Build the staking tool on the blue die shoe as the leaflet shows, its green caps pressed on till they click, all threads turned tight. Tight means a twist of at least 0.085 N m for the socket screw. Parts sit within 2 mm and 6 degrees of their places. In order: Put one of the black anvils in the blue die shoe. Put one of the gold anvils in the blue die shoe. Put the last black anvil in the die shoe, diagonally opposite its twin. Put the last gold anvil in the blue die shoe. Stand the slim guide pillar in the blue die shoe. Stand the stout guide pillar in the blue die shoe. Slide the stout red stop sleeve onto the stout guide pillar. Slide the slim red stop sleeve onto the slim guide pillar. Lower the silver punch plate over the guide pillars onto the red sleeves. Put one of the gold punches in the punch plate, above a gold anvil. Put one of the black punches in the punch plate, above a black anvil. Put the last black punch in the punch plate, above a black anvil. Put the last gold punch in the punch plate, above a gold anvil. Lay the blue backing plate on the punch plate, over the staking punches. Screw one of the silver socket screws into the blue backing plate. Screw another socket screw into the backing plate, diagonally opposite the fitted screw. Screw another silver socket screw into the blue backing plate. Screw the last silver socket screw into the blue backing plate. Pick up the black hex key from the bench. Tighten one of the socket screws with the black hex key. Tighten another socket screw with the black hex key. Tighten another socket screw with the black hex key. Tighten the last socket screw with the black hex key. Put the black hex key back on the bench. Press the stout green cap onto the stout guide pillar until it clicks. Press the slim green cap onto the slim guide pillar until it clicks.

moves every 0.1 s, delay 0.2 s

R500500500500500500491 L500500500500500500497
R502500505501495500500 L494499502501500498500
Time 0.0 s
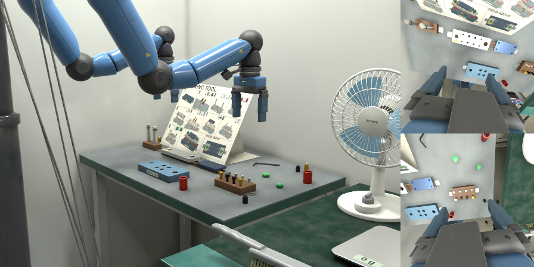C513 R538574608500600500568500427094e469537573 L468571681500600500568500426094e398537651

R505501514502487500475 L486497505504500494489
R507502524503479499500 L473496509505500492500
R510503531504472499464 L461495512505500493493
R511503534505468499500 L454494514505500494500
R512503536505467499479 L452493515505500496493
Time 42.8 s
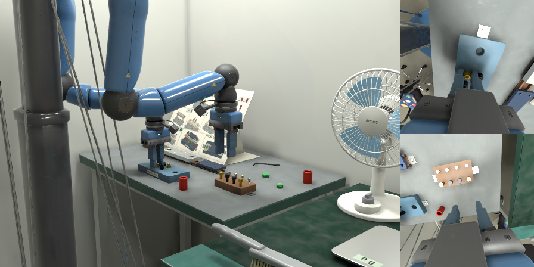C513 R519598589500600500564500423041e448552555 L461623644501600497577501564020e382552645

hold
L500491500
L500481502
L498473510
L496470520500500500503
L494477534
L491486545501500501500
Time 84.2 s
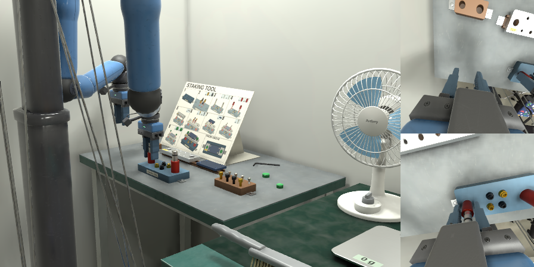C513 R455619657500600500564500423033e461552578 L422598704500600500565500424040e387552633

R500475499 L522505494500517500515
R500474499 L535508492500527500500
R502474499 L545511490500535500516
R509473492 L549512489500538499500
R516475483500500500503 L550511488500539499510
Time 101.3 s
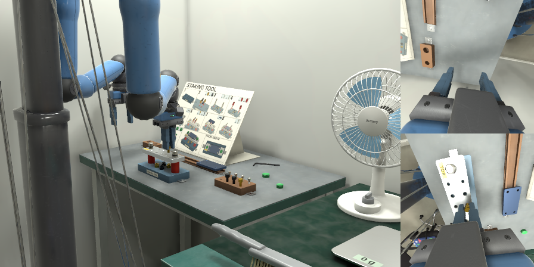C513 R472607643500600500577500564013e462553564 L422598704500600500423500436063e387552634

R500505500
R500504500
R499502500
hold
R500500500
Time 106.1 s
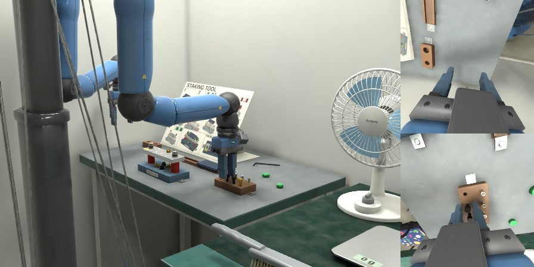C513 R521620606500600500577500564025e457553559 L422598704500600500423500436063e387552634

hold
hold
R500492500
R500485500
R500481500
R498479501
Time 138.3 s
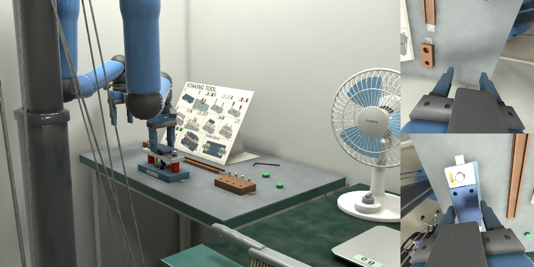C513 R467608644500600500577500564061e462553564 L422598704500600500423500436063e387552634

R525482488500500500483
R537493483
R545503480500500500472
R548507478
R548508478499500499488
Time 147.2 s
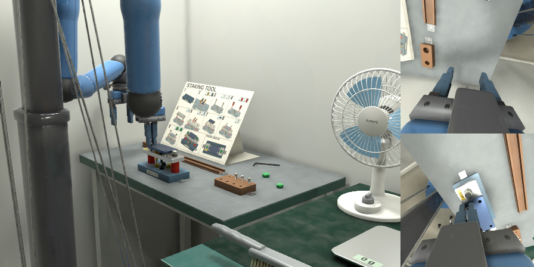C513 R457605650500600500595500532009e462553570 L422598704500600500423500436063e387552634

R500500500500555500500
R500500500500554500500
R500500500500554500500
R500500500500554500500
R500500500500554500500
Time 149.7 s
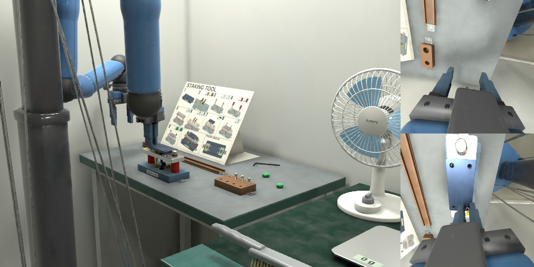C513 R457605650500600500449500414014e462553570 L422598704500600500423500436063e387552634

R500500500500445500500
R500500500500446500500
R500500500500446500500
R500500500500445500500
R500499500500445500500
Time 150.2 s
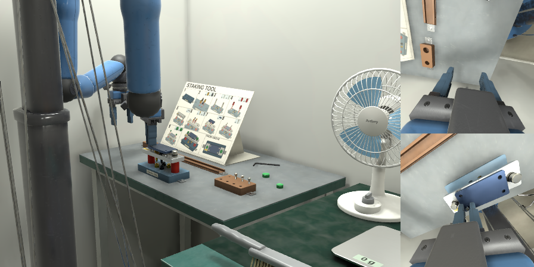C513 R457605650500600500540500408014e462553570 L422598704500600500423500436063e387552634

R500499499500445500500
R500500499500445500500
R500500500500445500500
R500500500500445500500
R500500500500446500500
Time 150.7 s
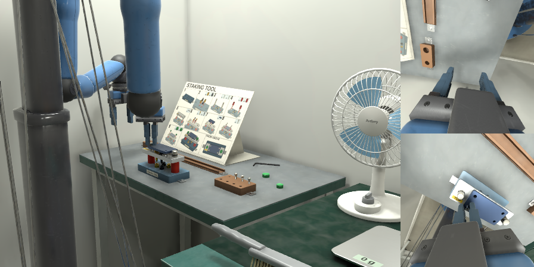C513 R457605649500600500600500499014e462553570 L422598704500600500423500436063e387552634

R500500500500446499500
R500499500500445499500
R500499500500445500500
R500500500500445500500
R500500500500445500500
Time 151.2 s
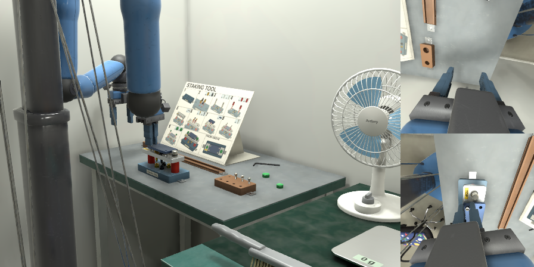C513 R457605650501600500551500586014e462553570 L422598704500600500423500436063e387552634

R500500500500445500500
R500500500500446500500
R500500500500446500500
R499499500500445500500
R499499500500445500500
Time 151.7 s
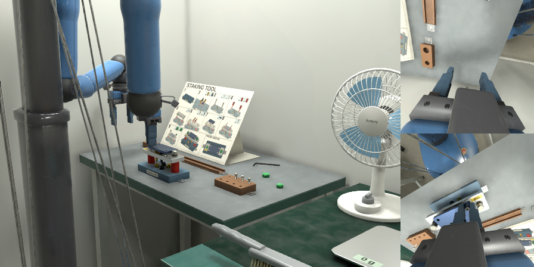C513 R457605650500600500451500587014e462553570 L422598704500600500423500436063e387552634

R500500500500449500500
R500500500500468500500
hold
hold
R500500500500500500486
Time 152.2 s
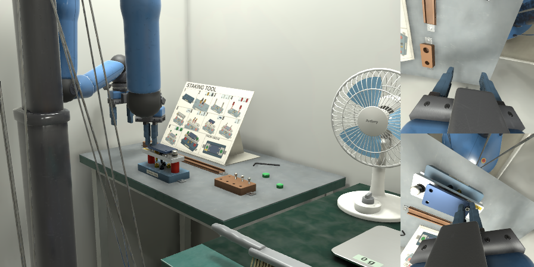C513 R457605650500600500401500516014e462553570 L422598704500600500423500436063e387552634

hold
hold
hold
hold
hold
hold
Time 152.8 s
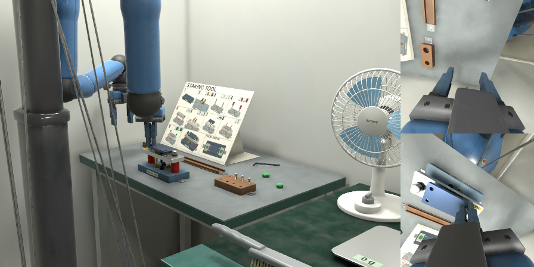C513 R457605650500600500401500515008e462553570 L422598704500600500423500436063e387552634

hold
R500500500500523500500
R500500500500547500500
R500500500500554500500
R500500500500554500500
R500500500500555500500
R500500500500555500500
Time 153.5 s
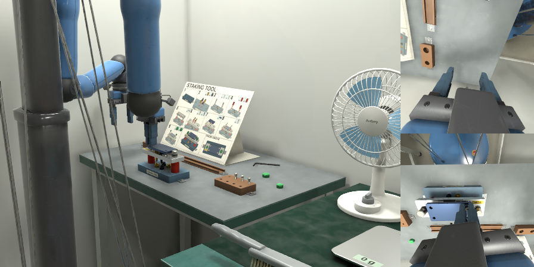C513 R457605650500600500431500572008e462553570 L422598704500600500423500436063e387552634

R500500500500555500500
R500500500500555500500
R500500500500554500500
R500500500500555500500
R500500500500555500500
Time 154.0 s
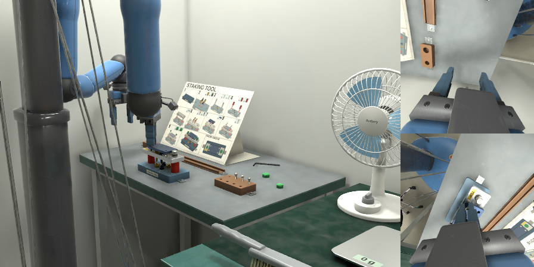C513 R457605650500600500528500596008e462553570 L422598704500600500423500436063e387552634

R500500500500555500500
R500500500500555500500
R500500500500554500500
R500500500500554500500
R500500500500555500500
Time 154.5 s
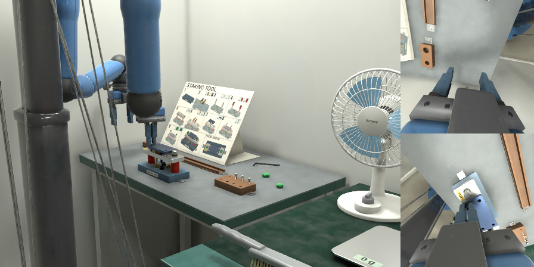C513 R457605649500600500597500523008e462553570 L422598704500600500423500436063e387552634

R500500500500555500500
R500500500500555500500
R500500500500555500500
R500500500500555500500
R500500500500554500500
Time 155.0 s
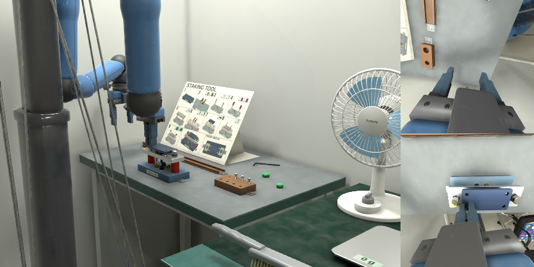C513 R457605649500600500569500428008e462553570 L422598704500600500423500436063e387552634

R500500500500555500500
R500500500500555500500
R500500500500554500500
R500500500500554500500
R500500500500555500500
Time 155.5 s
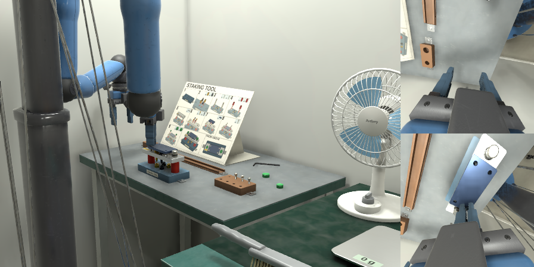C513 R457605650500600500472500404008e462553570 L422598704500600500423500436063e387552634

R500500500500555500500
R500500500500551500510
R500500500500532500506
hold
hold
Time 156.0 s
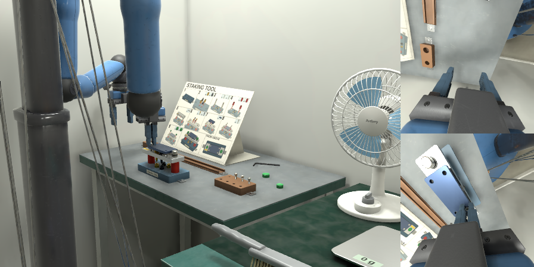C513 R457605650500600500405500469009e462553570 L422598704500600500423500436063e387552634

R500499500500496500500
R500499500500477500500
R500500500500456500500
R500500500500447500500
R500500500500445500500
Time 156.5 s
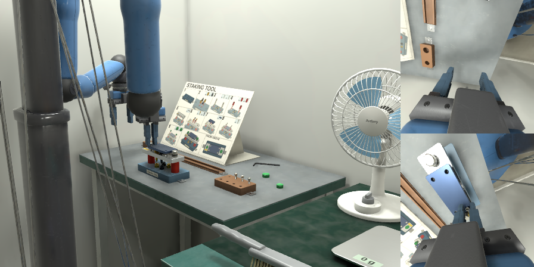C513 R457605650500600500409500459014e462553570 L422598704500600500423500436063e387552634

R500499500500445500500
R500500500500445500500
R500500500500445500500
R500500499500445500500
R500499499500446500500
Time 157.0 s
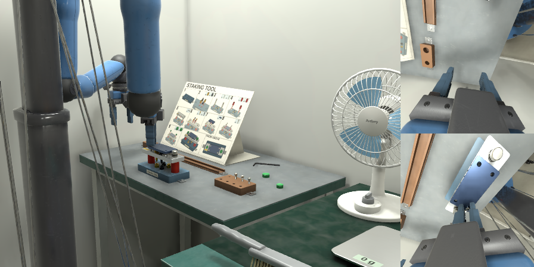C513 R457605650500600500499500400014e462553570 L422598704500600500423500436063e387552634

R500500500500445500500
R500500500500445500500
R500500500500446500500
R500500500500445499500
R500500500500445499500
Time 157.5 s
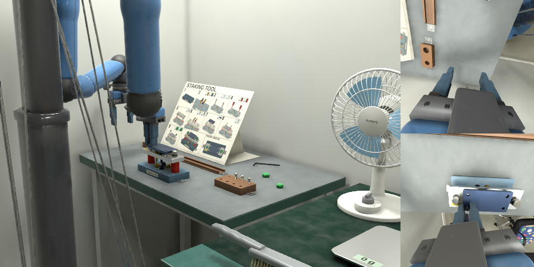C513 R457605650500600500580500440014e462553570 L422598704500600500423500436063e387552634

R500499500500445500500
R500499500500445500500
R500500500500446500500
R500500500500446500500
R500500500500445500500
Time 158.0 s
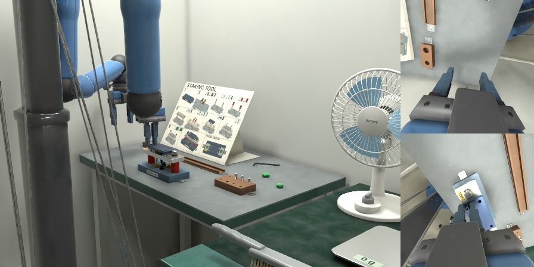C513 R457605650500600500592500540014e462553570 L422598704500600500423500436063e387552634

R500500500500445500500
R500500500500445499500
R500499500500445499500
R499499500500445500500
R500500500500446500500
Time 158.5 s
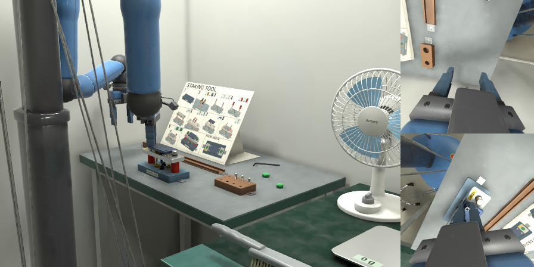C513 R457605650501600500501500600014e462553570 L422598704500600500423500436063e387552634

R500500500500445500500
R500500500500445500500
R500500500500446500500
R500500500500449500500
R500500500500468500500
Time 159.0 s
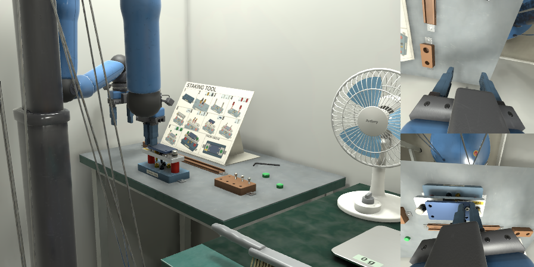C513 R457605650500600500414500551014e462553570 L422598704500600500423500436063e387552634

R500500500500489500500
hold
R500499500500500500486
hold
hold
hold
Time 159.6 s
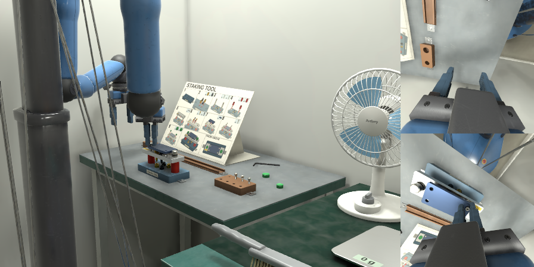C513 R457605650500600500401500514014e462553570 L422598704500600500423500436063e387552634

hold
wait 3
R500500500500524500500
R500500500500547500500
R500500500500554500500
R500500500500554500500
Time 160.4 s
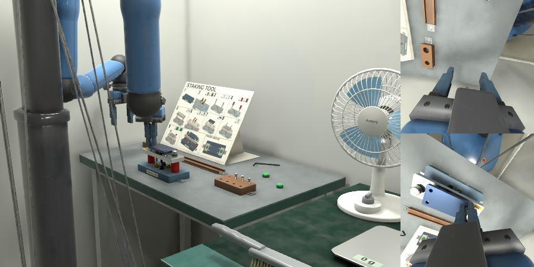C513 R457605650500600500404500529009e462553570 L422598704500600500423500436063e387552634

R500500500500555500500
R500500500500555500500
R499500500500555500500
R499500500500555500500
R500500500500554500500
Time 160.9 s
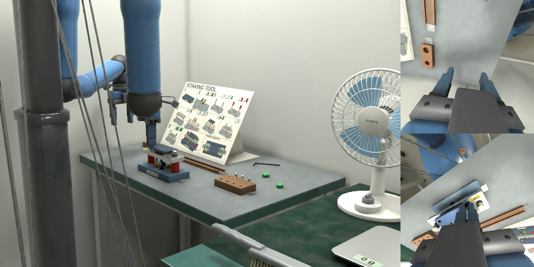C513 R457605650500600500476500597009e462553570 L422598704500600500423500436063e387552634

R500500500500554500500
R500500500500555500500
R500500500500555500500
R500500500500555500500
R500500500500555500500
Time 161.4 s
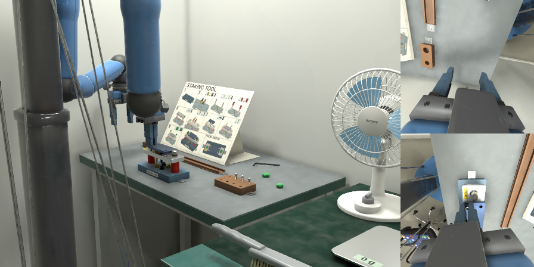C513 R457605649500600500572500569009e462553570 L422598704500600500423500436063e387552634

R500500500500555500500
R500500500500555500500
R500500500500555500500
R500500500500555500500
R500500500500554500500
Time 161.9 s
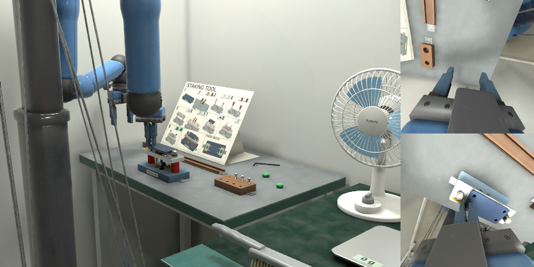C513 R457605649500600500596500472009e462553570 L422598704500600500423500436063e387552634

R500500500500554500500
R500500500500555500500
R500500500500555500500
R500500500500555500500
R500500500500555500500
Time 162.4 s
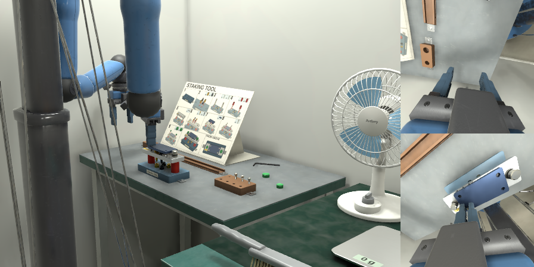C513 R456605650500600500524500403009e462553570 L422598704500600500423500436063e387552634

R500500500500555500500
R500500500500555500500
R500500500500554500500
R500500500500550500510
R500500500500532500505
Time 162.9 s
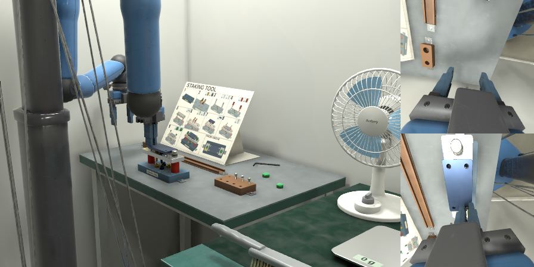C513 R457605650500600500427500431009e462553570 L422598704500600500423500436063e387552634

hold
hold
R500500500500496500500
R500500500500477500500
R500500500500456500500
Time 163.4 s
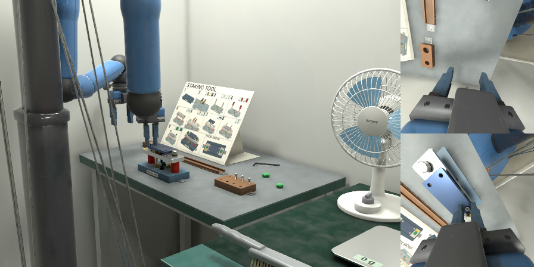C513 R457605650500600500404500473015e462553570 L422598704500600500423500436063e387552634

R500499500500447500500
R500499499500445500500
R500500500500445500500
R500500500500445500500
R500500500500445500500
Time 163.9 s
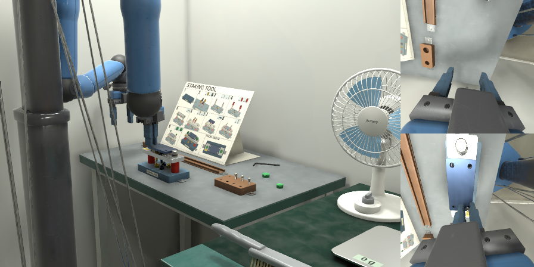C513 R457605650500600500449500414014e462553570 L422598704500600500423500436063e387552634

R500500500499446500500
R500500500499446500500
R500499500500445500500
R500500499500445500500
R500500499500445500500
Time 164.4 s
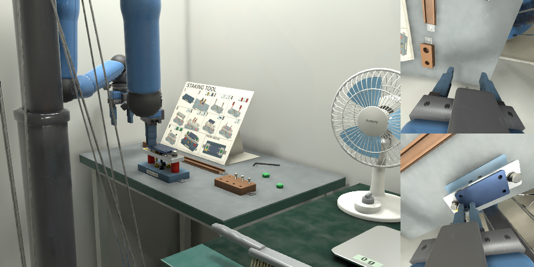C513 R457605650500600499539500408014e462553571 L422598704500600500423500436063e387552634

R500500500500445500500
R500500500500445500500
R500500500500445500500
R500499500500446500500
R500499500500446500500
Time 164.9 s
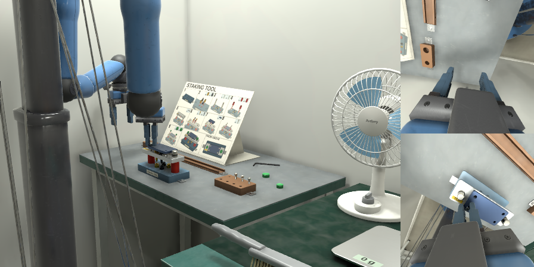C513 R457605650500600500600500499014e462553570 L422598704500600500423500436063e387552634

R500500500500445500500
R500500500500445500500
R500500500500445500500
R500500500500445500500
R500500500500446500500
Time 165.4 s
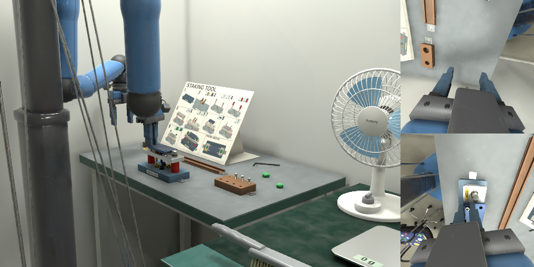C513 R457605650500600500551500586014e462553570 L422598704500600500423500436063e387552634

R500500500500446500500
R500500500500445500500
R500499500500445500500
R500499500500445500500
R500500500500445500500
